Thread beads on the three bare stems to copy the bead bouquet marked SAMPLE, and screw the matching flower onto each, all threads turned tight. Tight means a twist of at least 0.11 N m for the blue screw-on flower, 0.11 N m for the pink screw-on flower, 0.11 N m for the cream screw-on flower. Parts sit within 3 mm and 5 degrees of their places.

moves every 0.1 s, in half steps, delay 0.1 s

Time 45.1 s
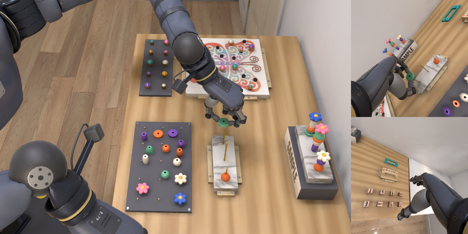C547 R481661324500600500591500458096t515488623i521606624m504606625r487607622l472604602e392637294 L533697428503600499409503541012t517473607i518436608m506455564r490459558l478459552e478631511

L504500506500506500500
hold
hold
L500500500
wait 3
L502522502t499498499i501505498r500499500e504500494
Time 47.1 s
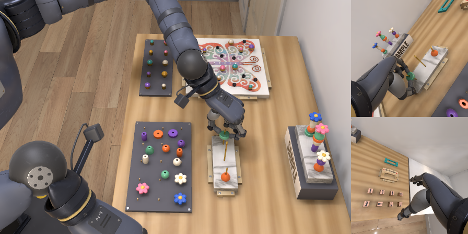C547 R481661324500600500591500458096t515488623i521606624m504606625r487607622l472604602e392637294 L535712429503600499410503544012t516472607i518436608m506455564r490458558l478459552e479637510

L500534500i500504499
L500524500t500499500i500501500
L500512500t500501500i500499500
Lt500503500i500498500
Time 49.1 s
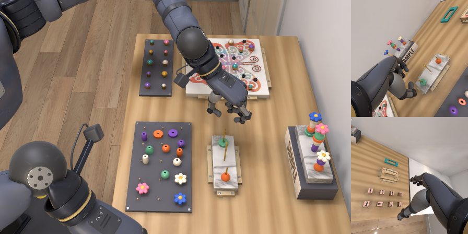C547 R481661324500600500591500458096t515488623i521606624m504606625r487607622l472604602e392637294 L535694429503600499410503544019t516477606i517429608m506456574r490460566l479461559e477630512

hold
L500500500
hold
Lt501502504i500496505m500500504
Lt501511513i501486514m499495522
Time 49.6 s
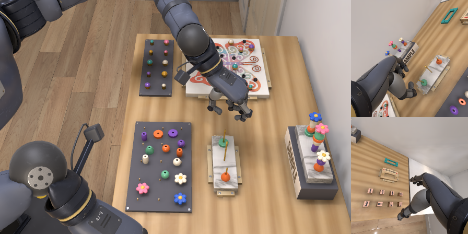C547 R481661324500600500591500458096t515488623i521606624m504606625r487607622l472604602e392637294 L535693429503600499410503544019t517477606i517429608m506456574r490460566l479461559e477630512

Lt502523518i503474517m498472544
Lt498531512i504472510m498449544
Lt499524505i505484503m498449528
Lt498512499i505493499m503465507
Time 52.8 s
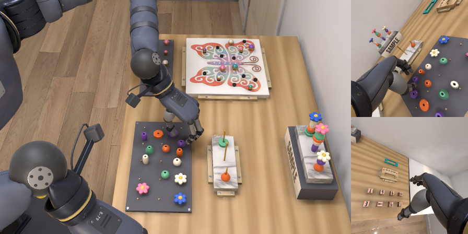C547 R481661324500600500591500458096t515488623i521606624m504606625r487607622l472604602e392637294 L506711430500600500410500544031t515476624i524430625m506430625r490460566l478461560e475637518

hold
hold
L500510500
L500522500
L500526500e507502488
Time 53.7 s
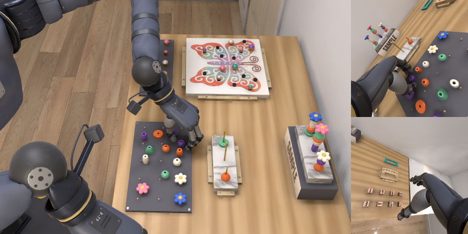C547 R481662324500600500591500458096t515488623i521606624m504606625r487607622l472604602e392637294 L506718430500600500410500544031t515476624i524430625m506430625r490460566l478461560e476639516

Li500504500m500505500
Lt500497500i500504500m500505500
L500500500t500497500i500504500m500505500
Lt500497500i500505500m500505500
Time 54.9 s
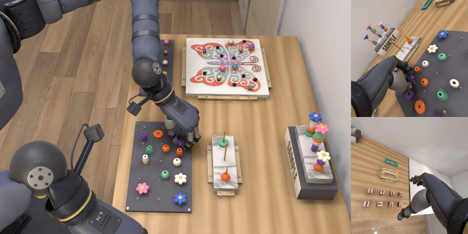C547 R481661324500600500591500458096t515488623i521606624m504606625r487607622l472604602e392637294 L506718430500600500410500544014t515469624i524440626m506441625r490460564l479461558e476639516

L500492500t500494498r500500497l501500497
L500482500t500493498m500504499
L502466498r500500497l500499498
L506452494l500500498
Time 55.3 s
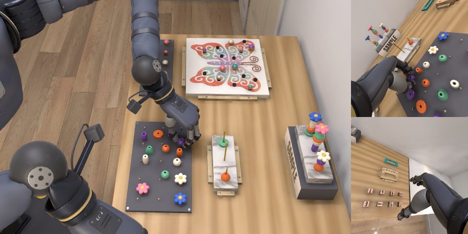C547 R481661324500600500591500458096t515488623i521606624m504606625r487607622l472604602e392637294 L506716430500600500410500544014t515470624i524440626m506441625r490460561l479461555e476638516

L521438477r500499497l500500498
L538434460
L555440441t500492498l500499498e527460443
L567450431502502500500r499499499
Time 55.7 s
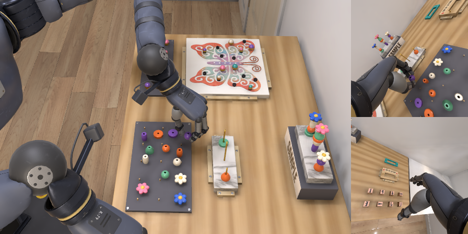C547 R481661324500600500591500458096t515488623i521606624m504606625r487607622l472604602e392637294 L512703424500600499410500543014t515470624i524440626m506441625r491459558l479461553e477633514

L572464422r499499499
L572480422t501491498i499504498m499504498l500499499
L565496433i499505498r500499499e525496427
L552506447t501490497m500505497e517500441
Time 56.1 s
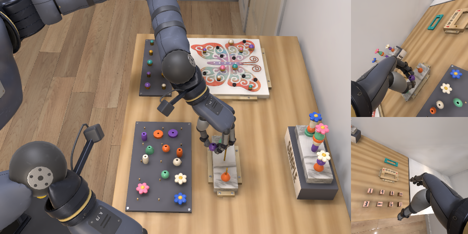C547 R481661324500600500591500458096t515488623i521606624m504606625r487607622l472604602e392637294 L527696408500600501410499544014t515469624i523440625m506441625r490459557l478459551e484628497

L532512466t500489497i499506498m500506498r500498499l500499500
L519514481m500505498
L510510494
L504506498
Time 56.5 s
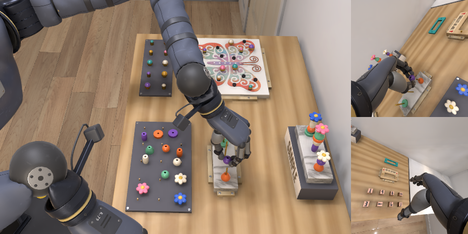C547 R481661324500600500591500458096t515488623i521606624m504606625r487607622l472604602e392637294 L533699401500600501410499544013t515469624i523440625m506442625r490457556l478458551e486629487

hold
hold
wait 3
L500510500
L500518500
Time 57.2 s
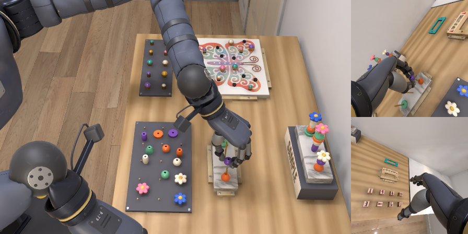C547 R481661324500600500591500458096t515488623i521606624m504606625r487607622l472604602e392637294 L533699401500600500410500544013t515469624i523440625m506442625r490457556l478458551e487630486

L500520500
L500516500
L498514500
L498512500
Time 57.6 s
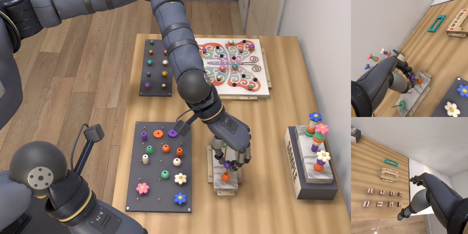C547 R481661324500600500591500458096t515488623i521606624m504606625r487607622l472604602e392637294 L533703401500600500410500544013t515469624i523440625m506442625r490457556l478458551e487632486

L500512500500502500500
L500516502
L500522502
L500524500t500492498i500504499m500504499
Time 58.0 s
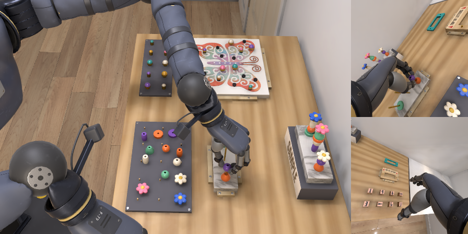C547 R481661324500600500591500458096t515488623i521606624m504606625r487607622l472604602e392637294 L533706401500600500411500545013t515469624i523440625m506442625r490457556l478458551e487633486

L500518500t500497500i500501500m500501500
L500510500t500501500i500499500m500499500
Lt500502500i499498500m500498500
Lt500503500i500497500m500497500
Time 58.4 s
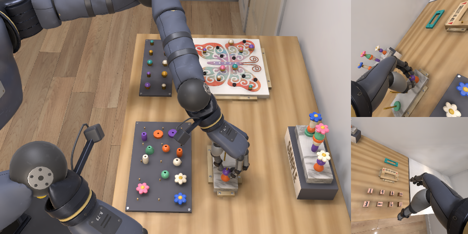C547 R481661324500600500591500458096t515488623i521606624m504606625r487607622l472604602e392637294 L533710401500600500411500545014t515470625i524440625m506441626r490457556l478458551e488635485

Lt500504500i500496500m500496500
Lt500504500i500495500m500493500r500502503l501502503
Lt500502500i500496500r500501503l500501503
Li500497500r500502506l501502505
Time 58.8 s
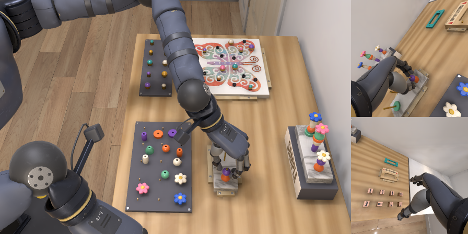C547 R481661324500600500591500458096t515488623i521606624m504606625r487607622l472604602e392637294 L533710401500600500411500545023t515474624i523435625m506436625r490457556l478458551e488635485

L498498500r500501503l500501503
L498482500r500500502l500500502e498484500
L498466502t500502500i500498500m500498500r500500502l500500502
L490464506500512500500i500498500
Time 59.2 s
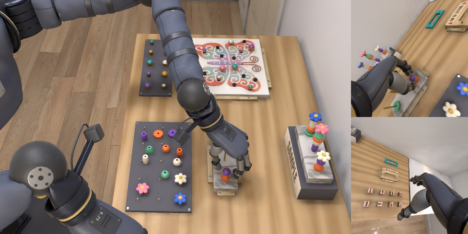C547 R481662324500600500591500458096t515488623i521606624m504606625r487607622l472604602e392637294 L533709401500600500411500545027t515474624i524433625m506433626r490459561l478460556e487634485

L481472513500522500500r500500502
L471482519498530500500r500500502l500500502
L463490524498534500500r500500502
L459496526500538500500l501500501
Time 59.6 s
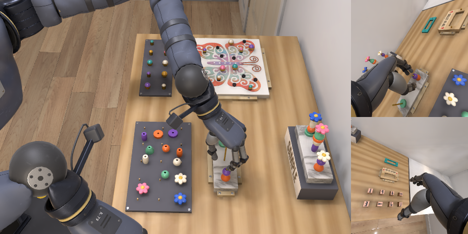C547 R481661324500600500591500458096t515488623i521606624m504606625r487607622l472604602e392637294 L530702403500600500418500557030t515476624i524431625m506431626r490459564l478460558e486631492

L461498526500538500500r500501501
L461500526500536502500r500501501l501501501e484496541
L461502526500536502500
L459502524500538500500
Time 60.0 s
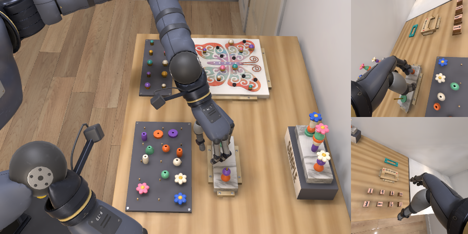C547 R481661324500600500591500458096t515488623i521606624m504606625r487607622l472604602e392637294 L521702409500600500436500577031t515476624i524431625m506431626r490460566l479461559e482632502

L459504526500538500500
L461506526500536500500
L461508526500536502500
L461508526500536502500
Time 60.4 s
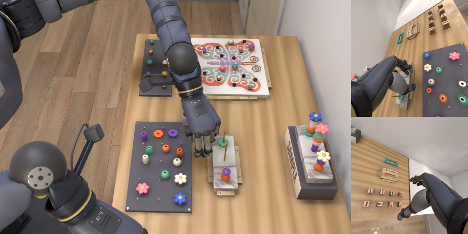C547 R481661324500600500591500458096t515488623i521606624m504606625r487607622l472604602e392636294 L513703414501600500459501591031t515476624i524431625m506431626r490460566l479461560e479633510

L461508524500538500500
L461512524500538500500
L461514524500538500500
L463518524500538500500e491512514
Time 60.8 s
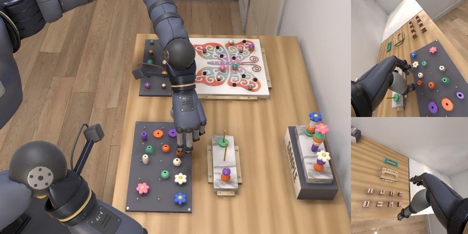C547 R481661324500600500591500458096t515488623i521606624m504606625r487607622l472604602e392636294 L505705420500600499485501599031t515476624i524431625m506431626r490460566l479461560e476637516

L465520524500536500500
L473520519502530502500
L481518513502524502500
L488514507500516500500
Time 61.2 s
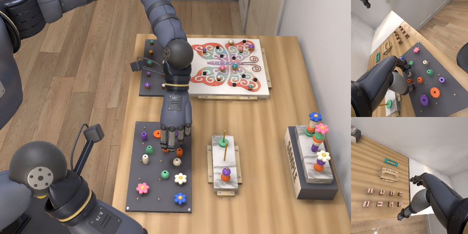C547 R481661324500600500591500458096t515488623i521606624m504606625r487607622l472604602e392637294 L497709425500600500511500599031t515476624i524431625m506431626r490460566l479461560e474640519

L492512504500510500500
L496506502500506500500
L498502502
hold
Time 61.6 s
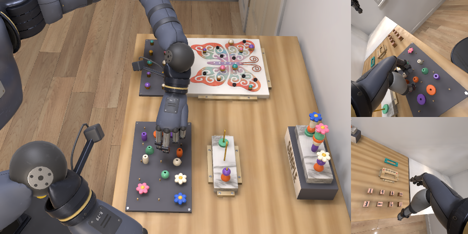C547 R481661324500600500591500458096t515488623i521606624m504606625r487607622l472604602e392637294 L496711426500600500520500598031t515476624i524431625m506431626r490460566l479461560e474641519

hold
hold
L500512500
L500522500
L498526500
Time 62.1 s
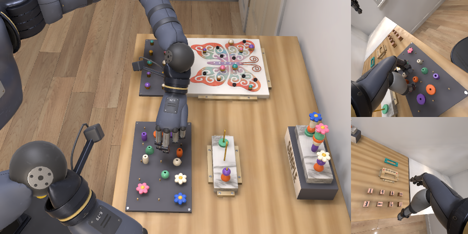C547 R481661324500600500591500458096t515488623i521606624m504606625r487607622l472604602e392637294 L496712426500600500520500598031t515476624i524431625m506431626r490460566l479461560e474642519

L500524500
L500518500
L500512500t500496500i500504500m500505500
L500508500t500495500
